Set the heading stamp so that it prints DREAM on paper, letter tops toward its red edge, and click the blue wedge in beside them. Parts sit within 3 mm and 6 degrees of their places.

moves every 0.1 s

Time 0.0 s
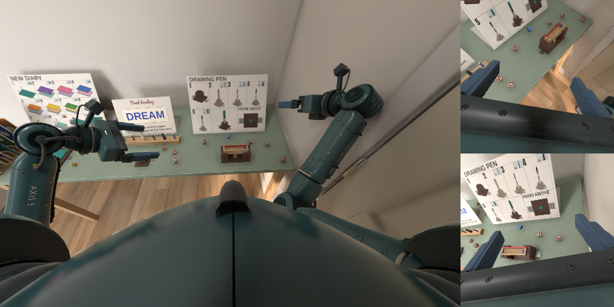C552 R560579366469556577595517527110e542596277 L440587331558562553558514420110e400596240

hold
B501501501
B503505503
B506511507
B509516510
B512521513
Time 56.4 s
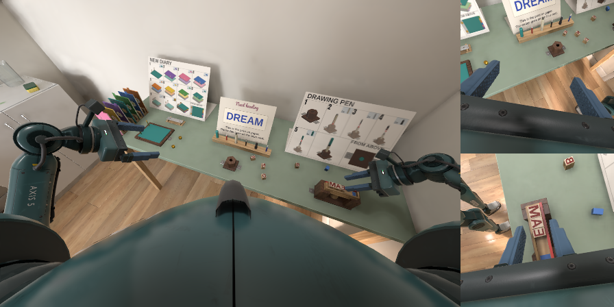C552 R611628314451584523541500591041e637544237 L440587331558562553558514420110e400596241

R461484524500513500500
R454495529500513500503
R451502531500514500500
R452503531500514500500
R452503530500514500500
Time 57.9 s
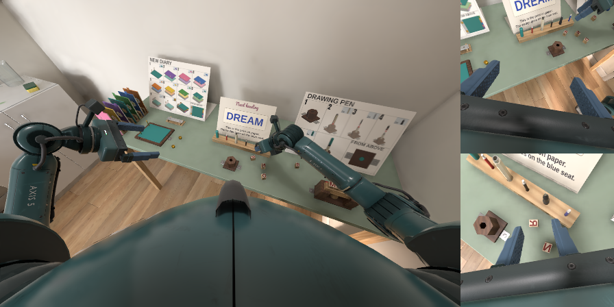C552 R537633361478584550592500539044e598589273 L440587331557563553558514420110e400596240

R477537513500512499500
R489537506500509500500
R497530501500505500500
R502518499
hold
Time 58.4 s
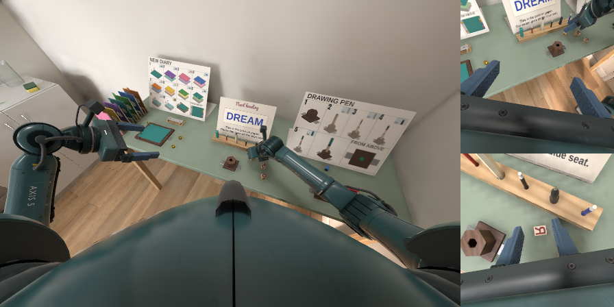C552 R532647363484584552596500529044e585595275 L440587331558562553558514420110e399596240

R501502500
hold
R500501500500501500490
R501506499500503500500
R502515497500506500500
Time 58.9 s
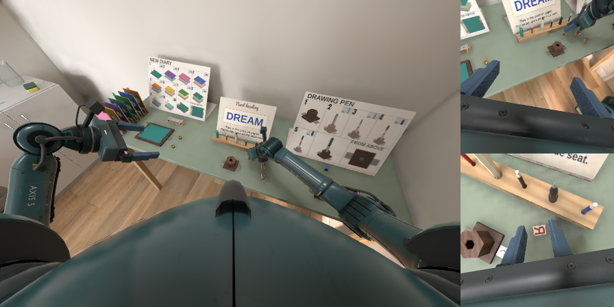C552 R533649363486584552597500526034e585595274 L440587331558562553558514420110e400596240

R501519497500505500500
R500517498
R500511500500501500500
hold
hold
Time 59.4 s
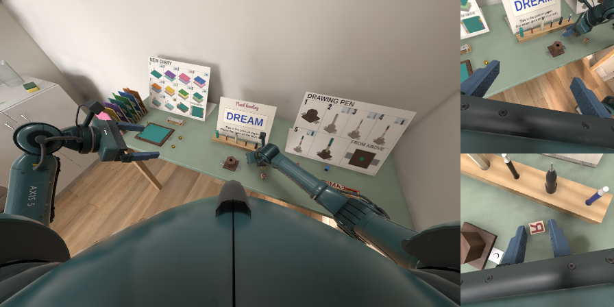C552 R533655363488584553598500522034e582597273 L440587331558562553558514420110e400596240

R500500500500500500466
hold
hold
hold
R500499500
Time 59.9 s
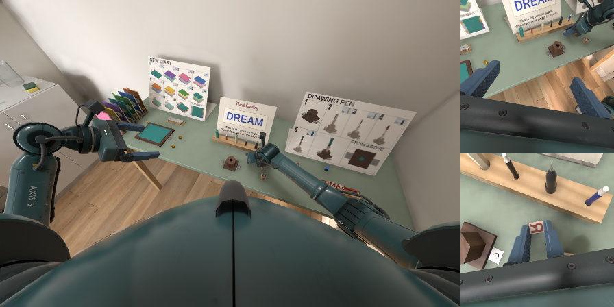C552 R533655363488584553598500522021e582597273 L440587331558562553558514420110e400596240

R500495500
R501488500
R501480500
R500474500
R499479500
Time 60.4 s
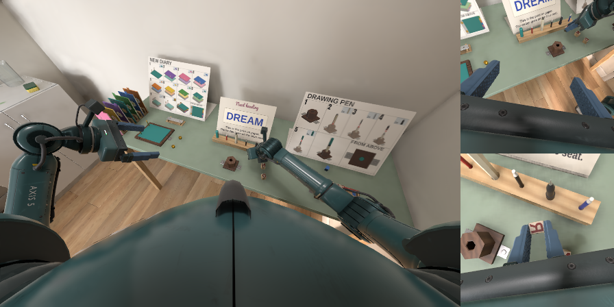C552 R533646362488584553598500522021e585596273 L440587331558562553558514420110e400596240

R500490501
hold
hold
R501487499501497500500
R503472498500493500500
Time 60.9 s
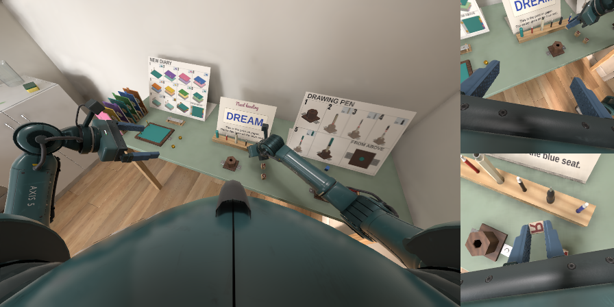C552 R533641362486584553597500525021e586595274 L440587331558562553558514420110e400596240

R512461493500489500500
R522460487500487500500
R534470480500487500500
R543483475499487500500
R547493472499487500500
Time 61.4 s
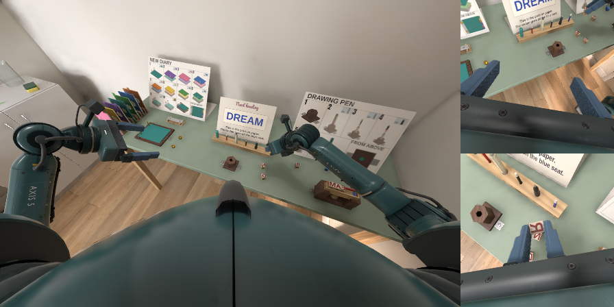C552 R549626353475584548589500546021e606586268 L440587331558562553558514420110e400596240

R548497471500486500500
R548498471500486501500
R548498471500486501500
R547499471500486500500
R547499472499487500500
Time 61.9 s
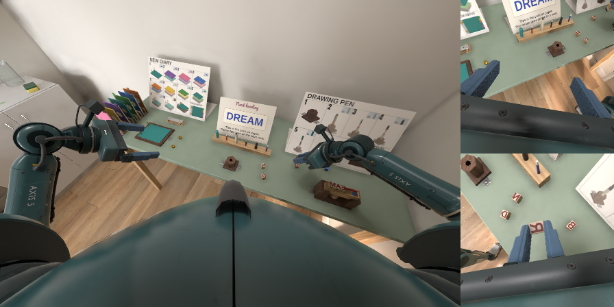C552 R574625337464584541575500567021e627570251 L440587331558562553558514420110e400596240

R548499471499487500500
R548499471500486500500
R548499471500486500500
R548498471499486500500
R548498471499486500500
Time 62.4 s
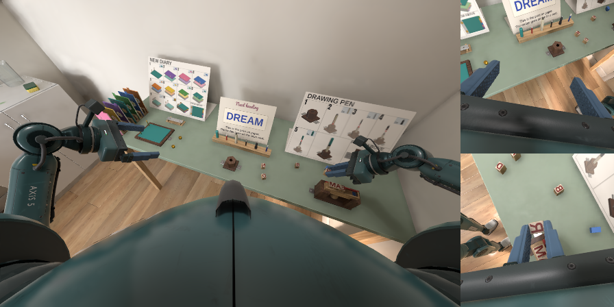C552 R600624322455584531557500582021e636548239 L440587331558562553558514420110e400596240

R547499471500486501500
R544502473500487501500
R539507476500488500500
R526514483500490500500
R513520491500494500500
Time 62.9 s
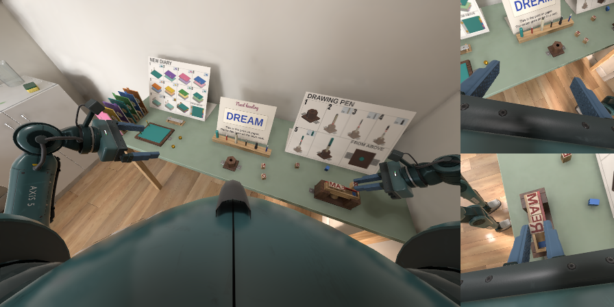C552 R619628310449584521539500592021e638539236 L440587331558562553558514420110e400596241

R503519497500497500500
R501514500
R500507500
hold
hold
R499500500
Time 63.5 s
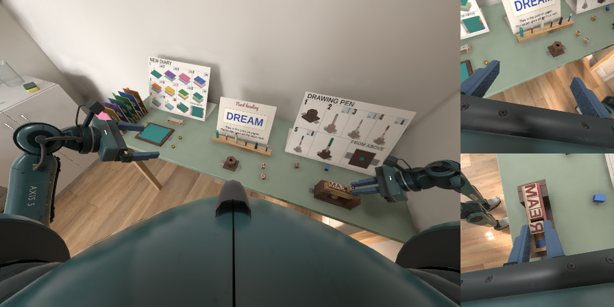C552 R619633310449584520537500593021e637546237 L440587331558562553558514420110e400596241

R498501501
R497502501
R497503501
R497503502
R498504501
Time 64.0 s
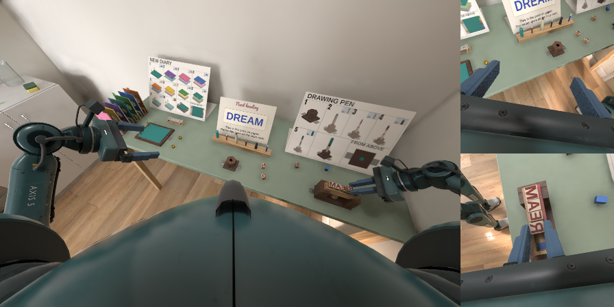C552 R618634310449584520537500593021e637547237 L440587331558562553558514420110e400596241

R499505500
R500505500
R500504501
R499503501
R499503501
